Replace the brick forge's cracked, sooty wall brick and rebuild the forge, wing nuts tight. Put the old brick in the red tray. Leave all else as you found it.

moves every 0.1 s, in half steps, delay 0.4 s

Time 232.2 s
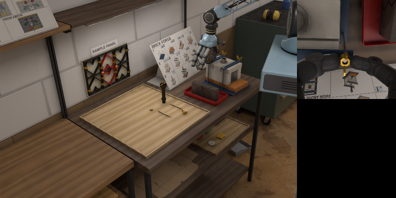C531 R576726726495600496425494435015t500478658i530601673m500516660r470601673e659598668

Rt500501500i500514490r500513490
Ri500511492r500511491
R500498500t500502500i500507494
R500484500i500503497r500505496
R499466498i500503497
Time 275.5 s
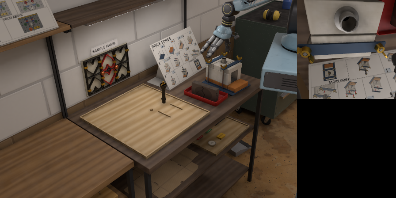C531 R593718737478598500426483435152t500403673i530624657m500591678r470625657e679599662

R469500486t500508503e485498506
R465500499t500506503e477502508
R466500513t500505502e472510511
R473500522e474512510
R482500529e477514508
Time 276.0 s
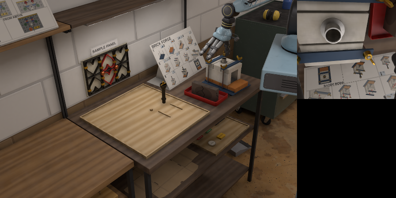C531 R590718730478598500425483436152t500404675i530624657m500591678r470625657e681596661

R493500532e482514505
R499500531t500498500e489518504
R507498528t500497499e492510502
R513500523t500495498e495508503
R516500516t500495497
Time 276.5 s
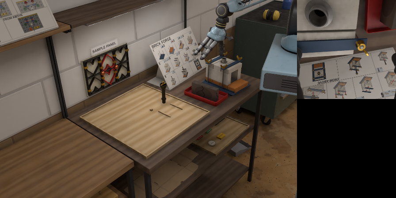C531 R583718734478598499425483436152t500411677i530624657m500591678r470625657e674598664

R517500513t500493497
R521502509t500492496
R522500506t500491496
R520498502t500491496
R519500501t500489495
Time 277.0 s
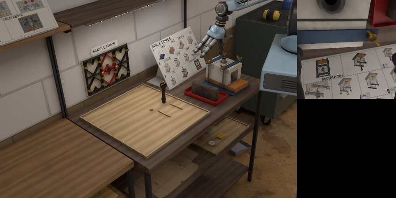C531 R584718740478597499425482436152t500413678i530624657m500591678r470625657e672602664

hold
R512500500
hold
hold
R501498502t500489495
